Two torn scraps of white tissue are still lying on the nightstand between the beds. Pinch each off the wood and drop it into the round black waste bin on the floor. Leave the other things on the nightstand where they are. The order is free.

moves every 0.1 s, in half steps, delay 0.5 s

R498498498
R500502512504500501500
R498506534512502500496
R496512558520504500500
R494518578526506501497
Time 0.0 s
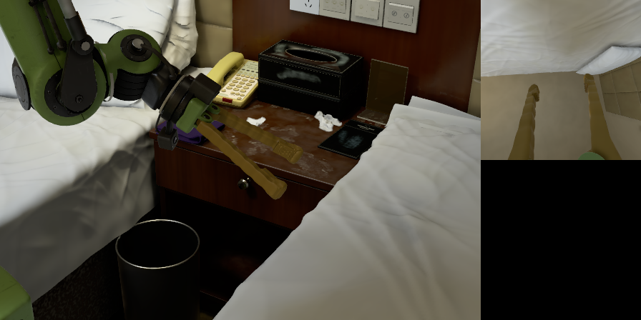C530 R515642481582550473527507596096e407497464

R494522592532506502500
R493524598534506502497
R492526602534506502500
R492526604536508502497
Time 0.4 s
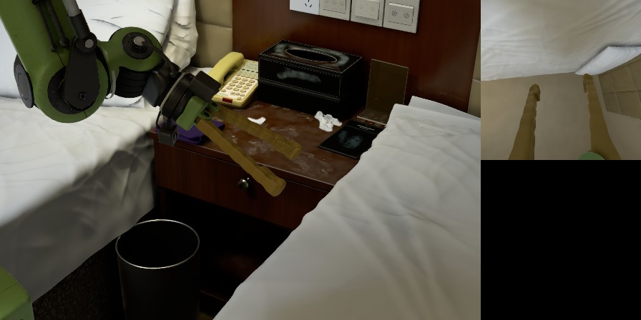C530 R515643486582551475528501596092e408497466

R492526604536508504500
R494526604535508506500
R494526603535508506500
R492528602535508508495
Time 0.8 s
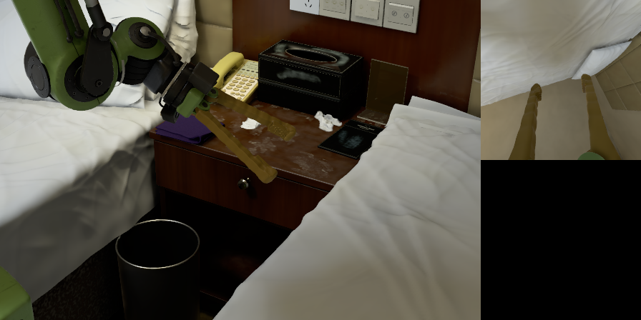C530 R513648507581556483533480592086e410499473

R492528604535508508500
R494528604533508508496
R494528603533510510500
R494528604534510512497
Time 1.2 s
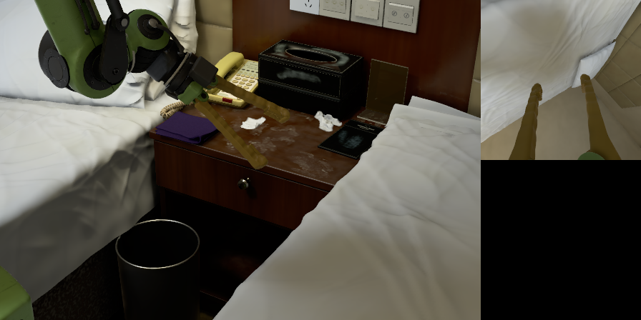C530 R512655530578562493541458581083e413503483

R494528604534510512500
R494528604532510512497
R494530603530510514500
R494530603530512514497
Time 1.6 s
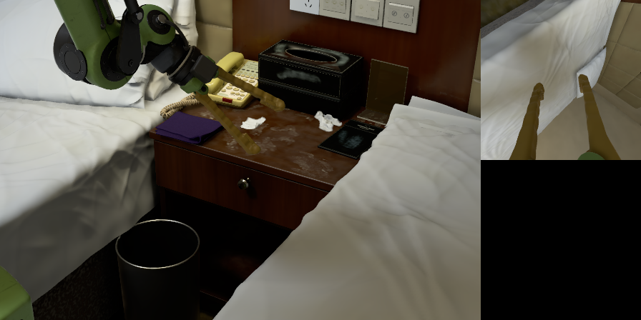C530 R510661553575566503549442566075e415507493

R494530603530512514500
R494530603532512516500
R494530603529512517500
R494532601529512517495
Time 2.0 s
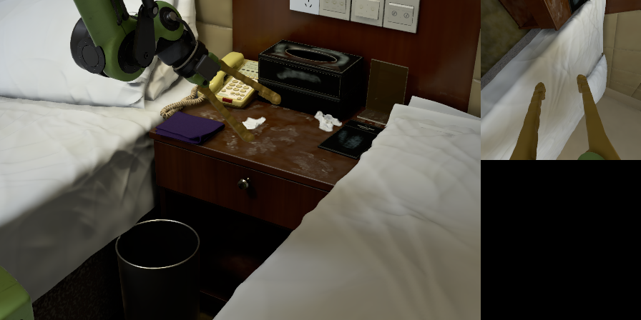C530 R509668576570571512559434546069e418512503

R494534603529512517500
R494532601527512517496
R496532601527512519500
R496536601527514519497
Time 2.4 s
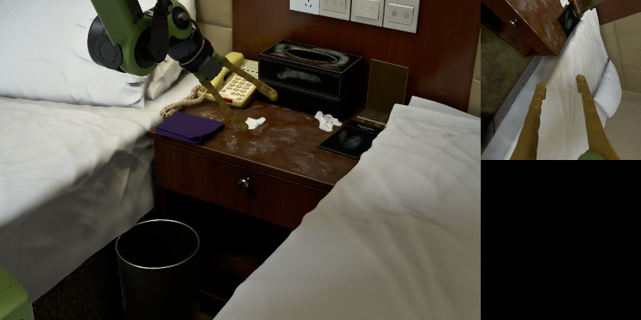C530 R507675598563574522570433524066e421520513

R497536599525514519500
R495536599525512521497
R497536599524512523500
R497538597522514522497
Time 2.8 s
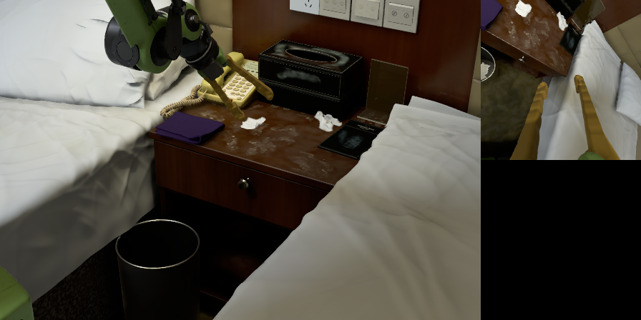C530 R506683621556577531580440504058e423528523

R499540597522514522500
R499540597522514524500
R499542597520514524500
R499544597520514524500
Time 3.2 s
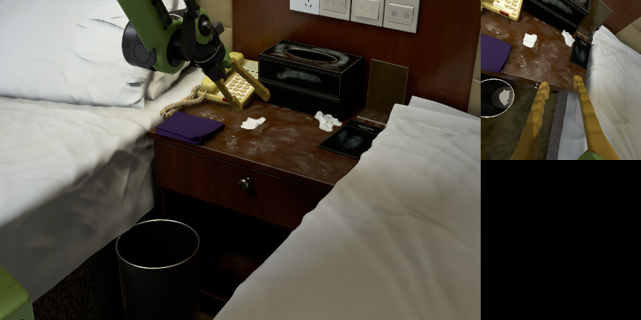C530 R505692643548578539587454484052e426540533

R500544591520514524500
R500540581518512522500
R501532565515510519500
R501526549510508514500
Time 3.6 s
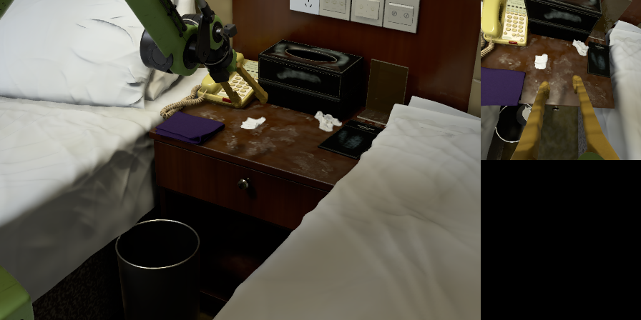C530 R504701665539580546591473468049e430554542

R501514527507504507500
R500504510
hold
hold
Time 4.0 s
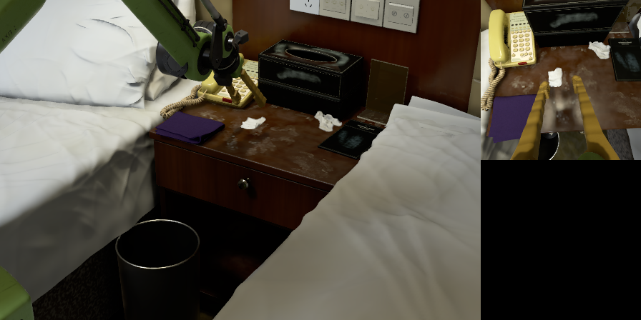C530 R504711684531580552590494457049e432571551

hold
hold
hold
R500494498
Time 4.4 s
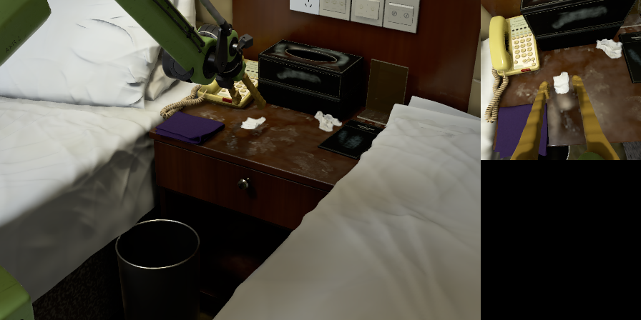C530 R504714690528579554589500454049e433579553

hold
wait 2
R502510513
R504524523
R507538528
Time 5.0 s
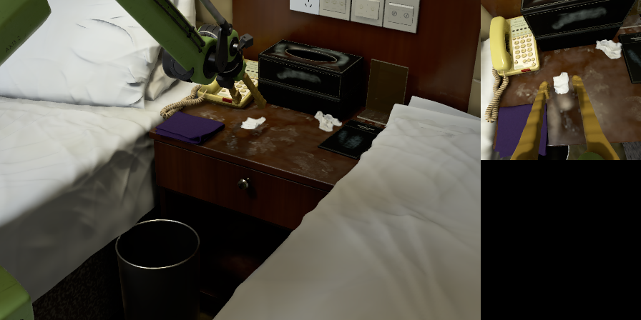C530 R504714689528579554589500454049e433579553

R508542524
R507544518
R506540513
R504526509
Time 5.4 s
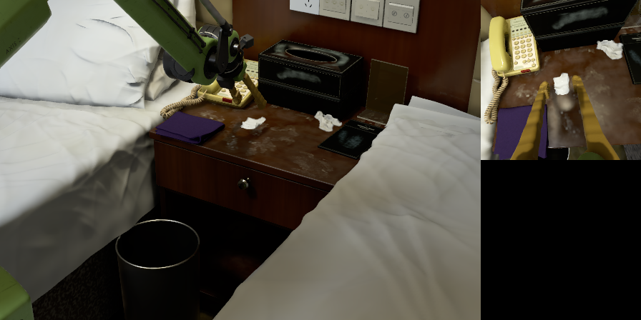C530 R505716691528579554589500454049e434580553

R501512504
hold
hold
R500498498
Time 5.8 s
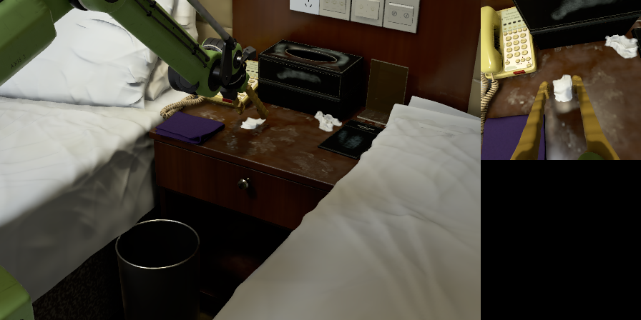C530 R506725696528579554589500454049e435592556

hold
hold
hold
R500500500509500496500
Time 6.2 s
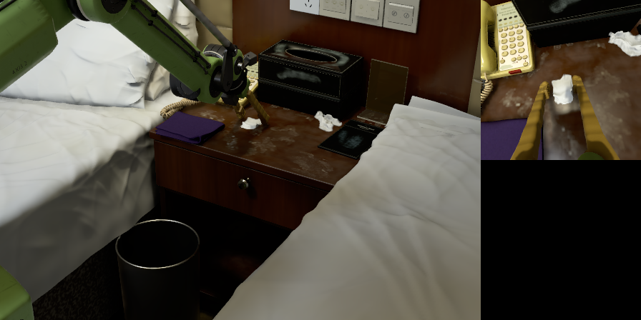C530 R507728697528579554589500454049e435597557

R500504500518500493460
R500502498513500494460
R500498498505500497460
R498496500500500500460
R500498500500500500490
R500498500500500500490
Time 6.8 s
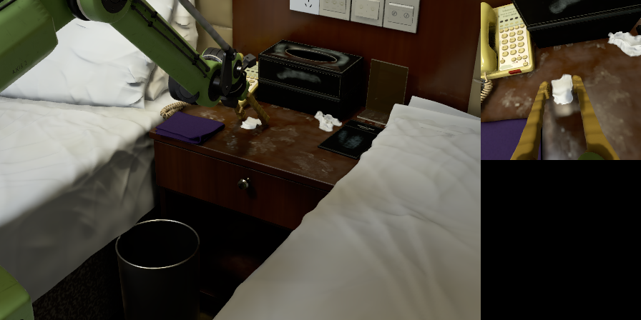C530 R507729697530576558589500454049e435597557

R500498500500500500478
hold
hold
hold
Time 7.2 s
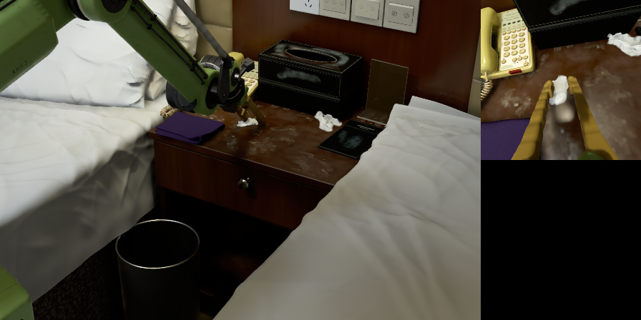C530 R507729697531573561589500454026e435596557

hold
hold
hold
hold
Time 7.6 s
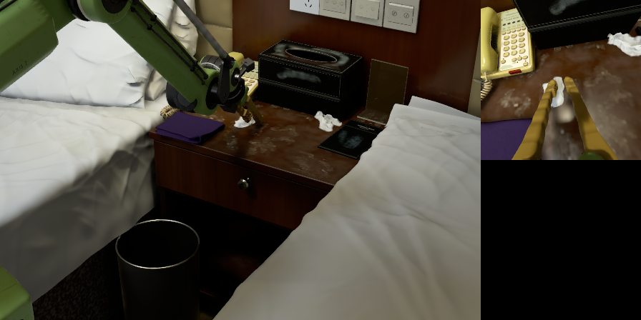C530 R507729697531573561589500454011e435597557

hold
hold
hold
hold
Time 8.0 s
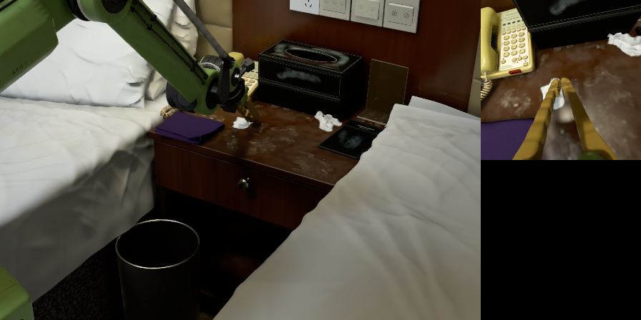C530 R507729697531573561589500454000e435597557

hold
hold
hold
hold
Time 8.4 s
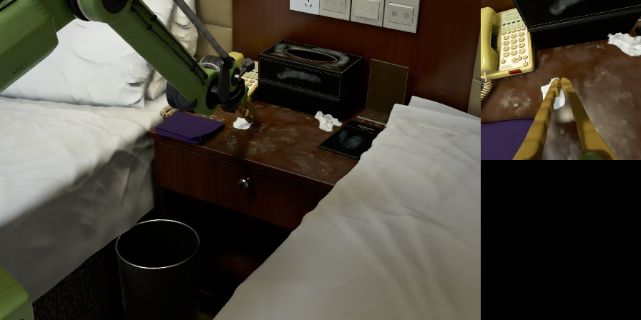C530 R507729697531573561589500454000e435597557

hold
hold
hold
hold
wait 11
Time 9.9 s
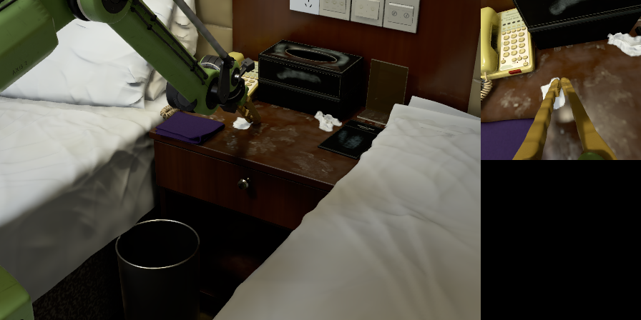C530 R507729697531573561589500454000e435597557

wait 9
R494482497500498500500
R489466496
R487458496
R486460498
R489468496
hold
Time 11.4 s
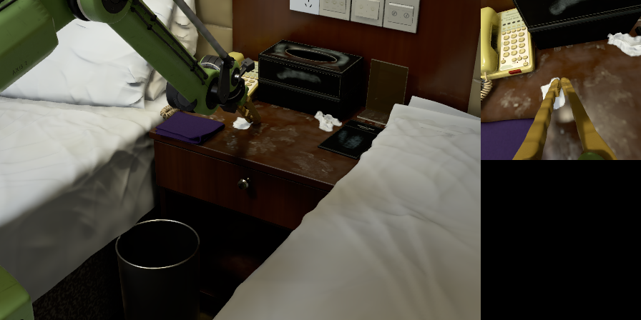C530 R507729697531573561589500454000e435597557

hold
hold
R496498501500498500540
R489500502498498500540
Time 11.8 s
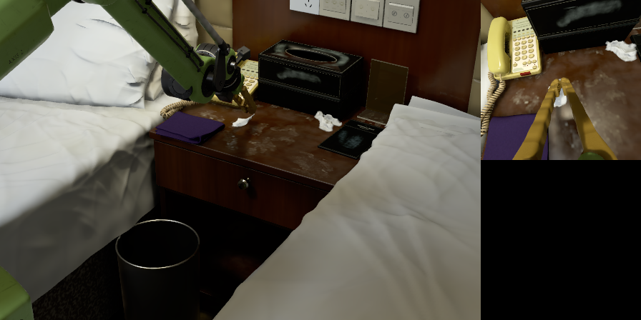C530 R504721696531573561589500455000e434589556

R487502504498500500540
R485504503500500500540
R487506502500498500540
R489506502500498500537
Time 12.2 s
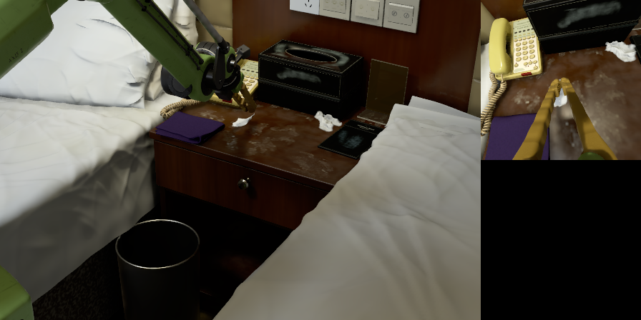C530 R504721696531573561589500455000e433588556

R494510501
R494512499
R498516500
R498520500
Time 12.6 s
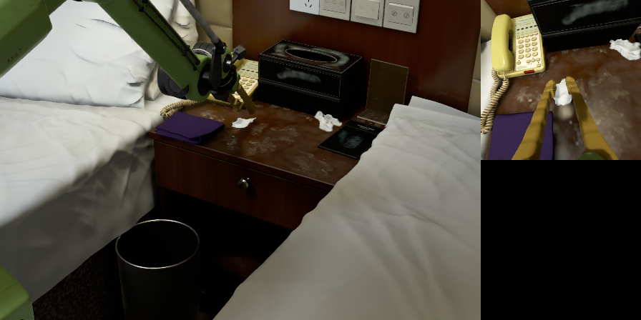C530 R501722697530574561590500456026e432588557

R500522500
R500520500
R500514500
R500508498
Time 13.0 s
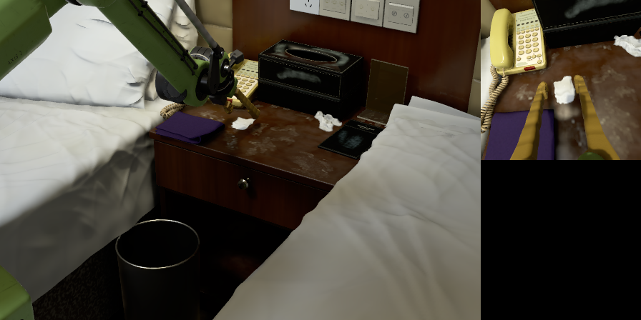C530 R500725697530574561590500456058e432590557

hold
R500504498500500502490
R500504498500500502490
R500504500500500500490
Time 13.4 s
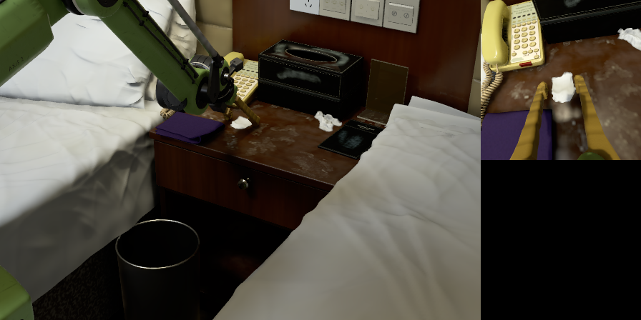C530 R500730697530574561590500456058e432595558

hold
hold
R500506500498500502460
R500506500498500502490
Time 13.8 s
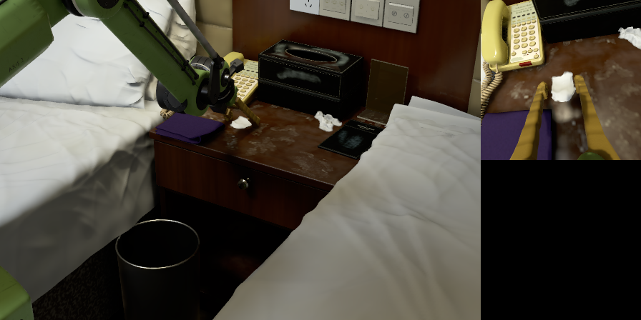C530 R500730697529574561590500456058e433595558

R498506502500500500490
R495506503500500500490
R497506504500500502490
R497506504500500502490
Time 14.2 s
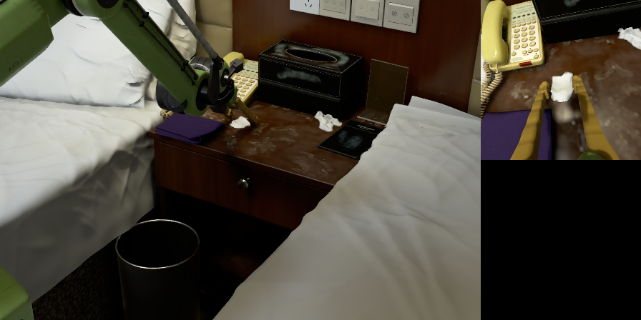C530 R500730697530573561590500456049e432595558

R500506502500500500490
R498506502500500500490
R500506502500500500490
R502506500500500502490
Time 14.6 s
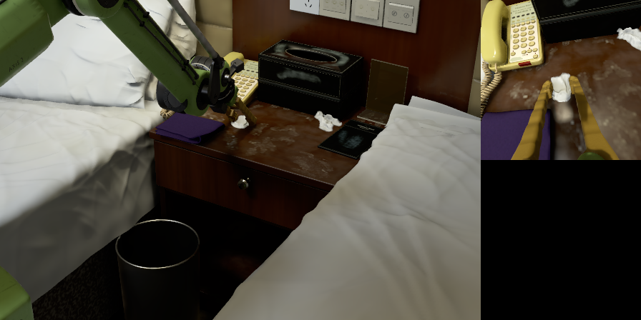C530 R500730697530574561590500456034e433595558

R504506501500500500492
R500506502500500500495
hold
hold
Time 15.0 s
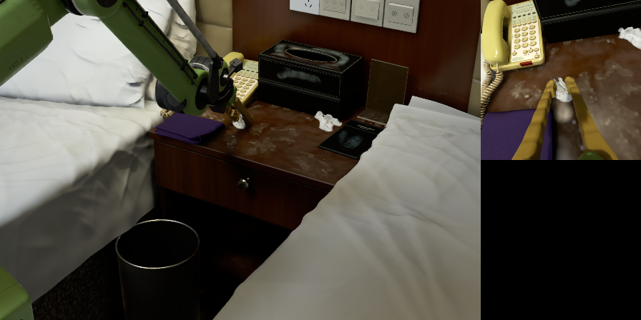C530 R499730697530574561590500456018e432595558

hold
hold
hold
hold
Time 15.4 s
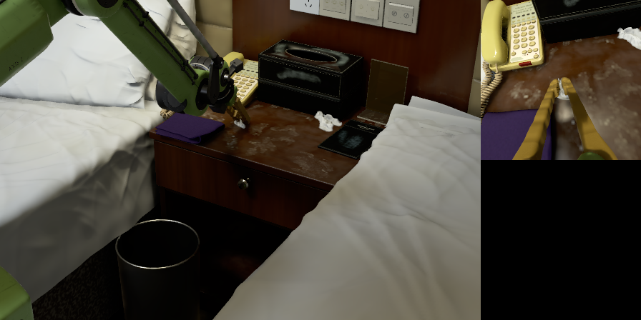C530 R500730697530574561590500456002e432595558

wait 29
R500486500
R500464500
R493436495498498500500
R486422489498498502500
R475418479498498502500
R466424472495498503500
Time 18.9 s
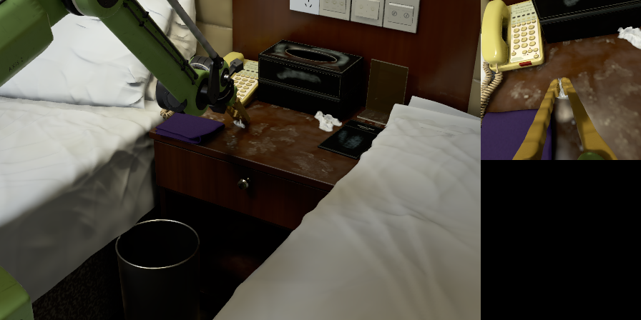C530 R500730697530574561590500456002e432595558

R466440474495498503500
R471458479496500501500
R484478487
hold
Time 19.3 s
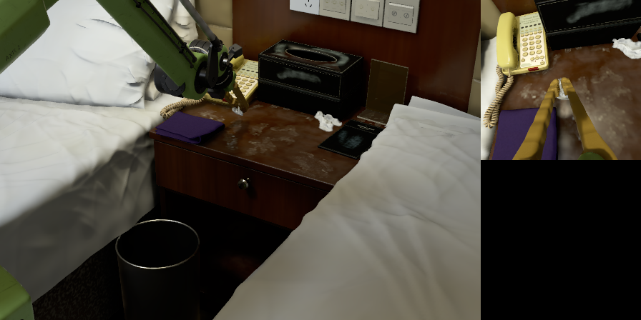C530 R498719696529575560590500457002e431584556

R500498498
hold
hold
hold
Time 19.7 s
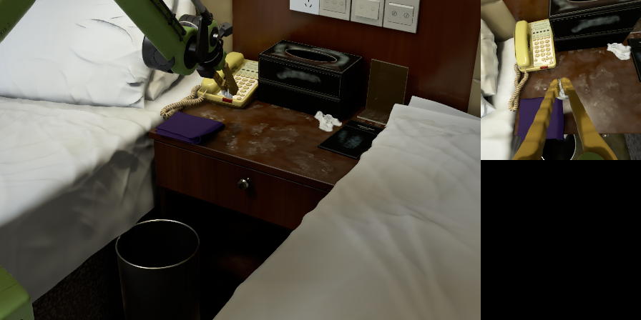C530 R492706691527577558591500458002e427569552

R498498500
hold
hold
R500498500
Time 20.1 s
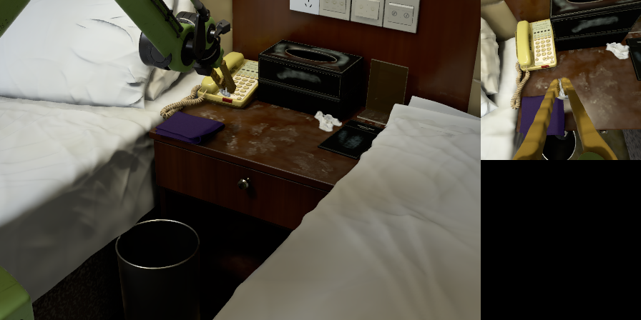C530 R491705690527577558591500458002e427568551

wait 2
R482496485500498502500
R465494469498496502500
R447490456496496501500
R437492446496496501500
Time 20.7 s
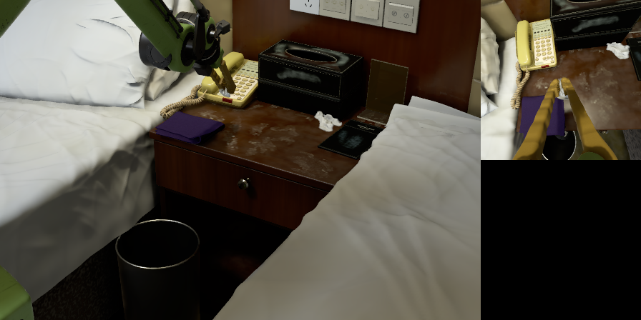C530 R491705690527577558591500458002e427568552

R428492438496494501500
R424494436495494503500
R423502433493494503500
R423512433493494503500
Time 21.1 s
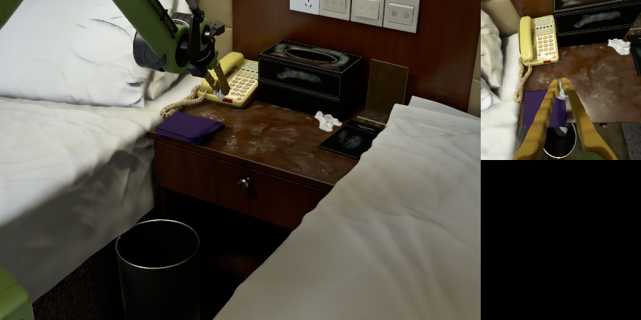C530 R486704686525578557591500459002e426565551

R426530438493496503500
R433546443493496503500
R445566454
R460578464496496501500
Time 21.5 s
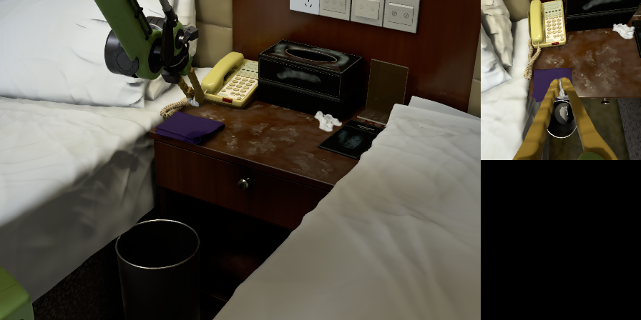C530 R470704672522580556593500463002e420554547

R473580479
R484570487
R493554493
R496536497498500502500
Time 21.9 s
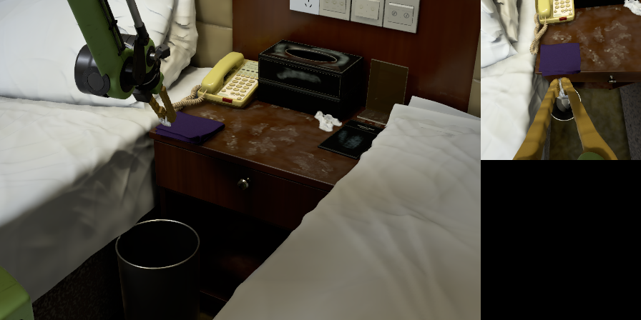C530 R455712659520582554594500466002e415550546

R498518500
hold
R500496498
hold
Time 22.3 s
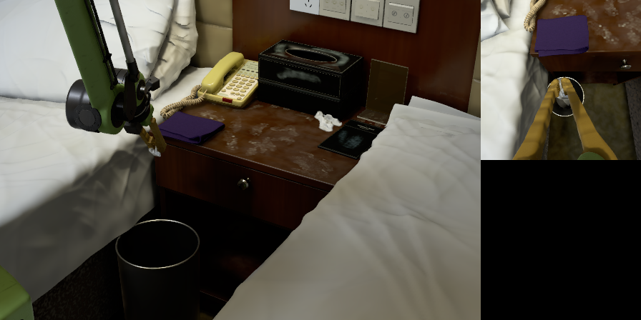C530 R450728655519582554595500468002e415561553

hold
hold
hold
R500500500
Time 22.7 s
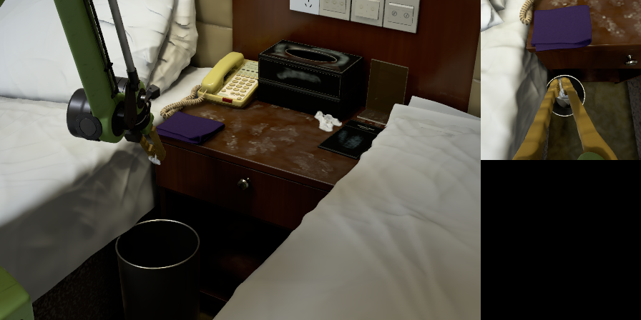C530 R450732655518583553595500468002e415565555

R500508500e508536510
R500520500e506548509
R498534498e506560509
R498542498e508568512
R500540500e508568512
R500536500e507566507
R498538500e507566507
